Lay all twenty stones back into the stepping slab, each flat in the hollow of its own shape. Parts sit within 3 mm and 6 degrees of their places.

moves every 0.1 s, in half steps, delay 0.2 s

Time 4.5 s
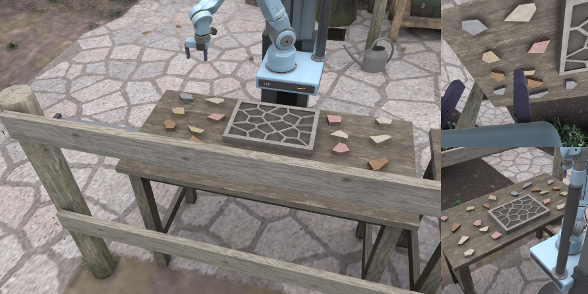C544 R468731635499600500595500470072e522651688

hold
R497508502500498500500
R493520507500492500495
R484538512500484500500
R478556518500478500500
R473566521500474500500
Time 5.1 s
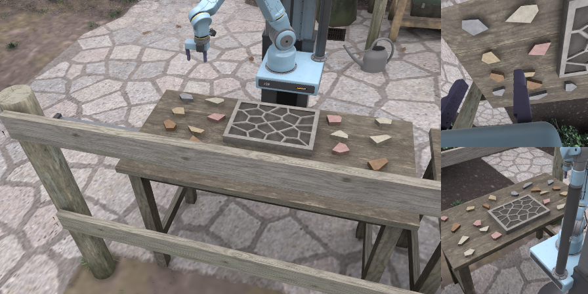C544 R467734636499600500596501472067e521651688

R471570525500470500500
R469572526500468500500
R470570523500470500500
R472570522500472500500
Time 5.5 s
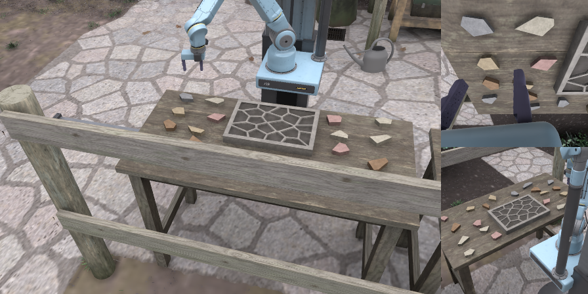C544 R461747640500600500600500492067e512656689

R471572525500470500500
R471570525498470501500
R470570523498470501500
R470570523500472500500
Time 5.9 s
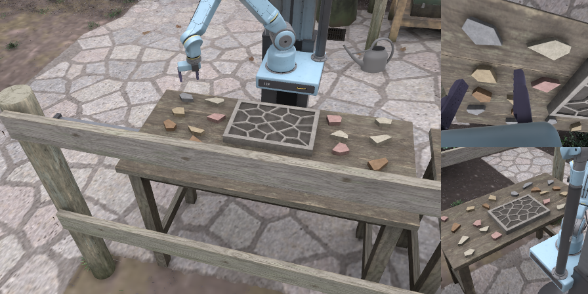C544 R454765646500600500598500518067e501663690

R472568522500472500500e450546515
R477558519500476500500
R483540515500484500500
R493522507500490500500
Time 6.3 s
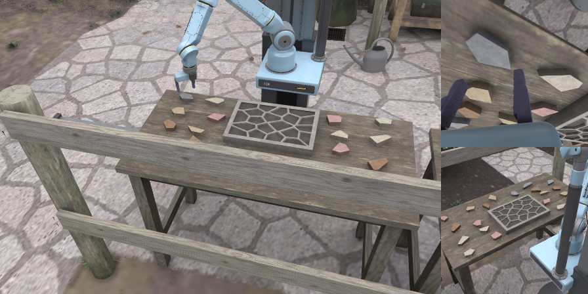C544 R447780651501600500592499539067e490673693

R497508502
hold
R500500500
hold
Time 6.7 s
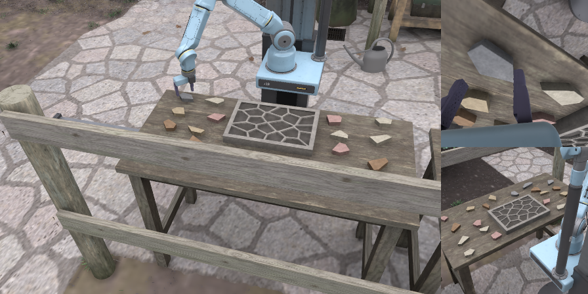C544 R445785653501600500589499545067e486677694

R500512500499502503500
R498532501499504503500
R499538503
R500530500500500500460
R500518500500500500460
